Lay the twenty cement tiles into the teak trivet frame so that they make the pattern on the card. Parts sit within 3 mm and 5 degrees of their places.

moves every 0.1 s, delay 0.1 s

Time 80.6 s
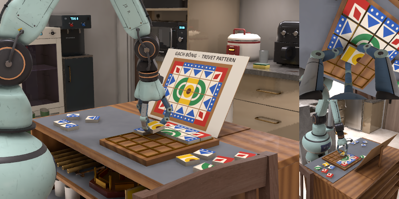C512 R501586561506598517563510423045t500474645i530514646m470514646e453452533

hold
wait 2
R500507499502500501500
R501514497504499503500
R501512496
R500505496
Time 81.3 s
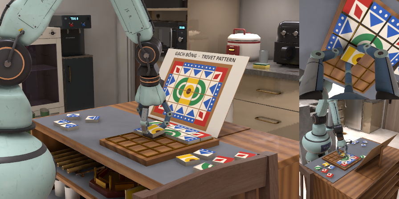C512 R501590560503598521563514424045t500474645i530514646m470514646e457454533

hold
R499500499
hold
hold
hold
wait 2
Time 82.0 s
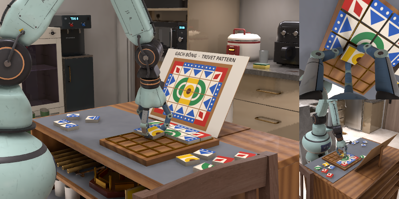C512 R501590560504598521563514424045t500474645i530513646m471514646e457454533

Rt500497501i494500499m505500499
Rt500489501i501505500m498505500
Rt500483502i507508501m492508501
Rt500485501i508508500m491508500
Ri507507500
Ri503503500m496502500
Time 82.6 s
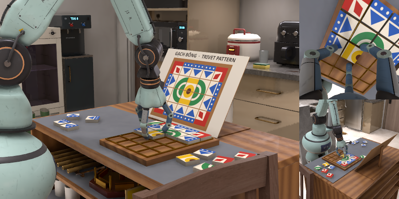C512 R501590560504598521563514424067t500458647i536521647m464521646e457454533

Ri501501500m499501500
hold
R500495500
R501489499
R505486491501501502500
R511487480503502504500
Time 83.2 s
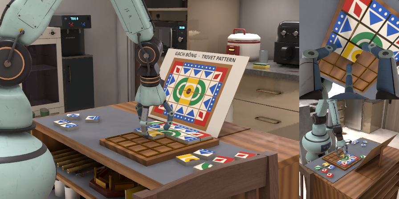C512 R501588559504598521563514424072t500456646i539523647m462522646e456453532

R519491468504502505500
R524496459504503507500
R527499453505504509500
R528501450505504510500
R528502451505503509500
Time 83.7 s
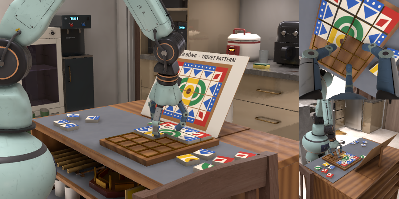C512 R513584539492595529556528422072t500456646i539523647m462522646e466457519

R526503455504503508500
R520506464503503507500
R515511473502502506500
R510514483502501504500
R505513492501501503500
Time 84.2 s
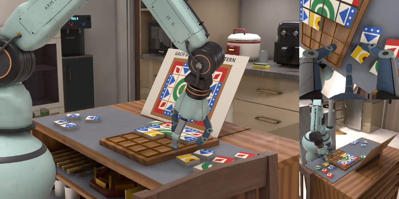C512 R524587519480591536547541422072t500456646i539523647m462522646e478469508

R501508497
R500503500
hold
hold
hold
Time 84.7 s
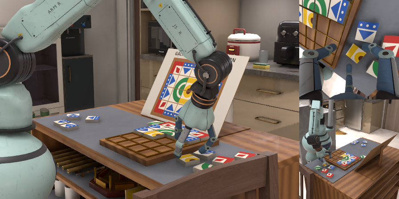C512 R525590518479591536546542422072t500456646i539523647m462522646e480471507

R500511500500501500500t500511500i491494500m509495500
R499519500t500512500i490494500m510494500
R500515500500501500500t500512500i490494500m510494500
R500505500t500501500i498499500m501499500
Rt500503499i495497498m505498499
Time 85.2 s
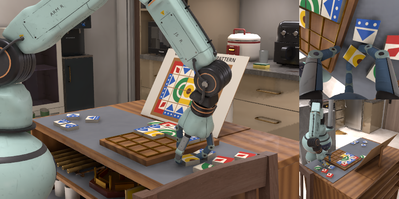C512 R525596518479591537545542421052t500468647i530517647m469517647e482473507

R500499500t500504498i492496497m508496497
R500494500
R500488500500499499500t500505499i491496498m509496498
R499485501500492495500
R498486503500483490500
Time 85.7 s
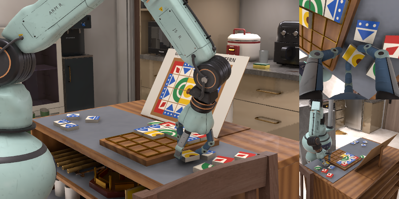C512 R525592518480591536547541422046t500473645i530514646m470514646e481472507

R498487506499474486500
R496488508497468482500
R495489510496463481500
R494491513495460481500
R493493515493458482500
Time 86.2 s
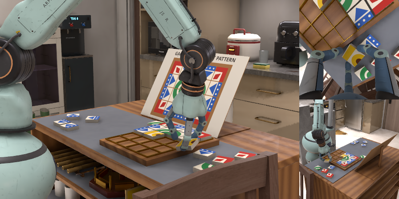C512 R523586522491597524590518461045t500474645i530514646m470514646e472462513

R493495515492458483500
R493496515491458485500
R492497515489458487500
R492498516487458488500
R493499516486458490500
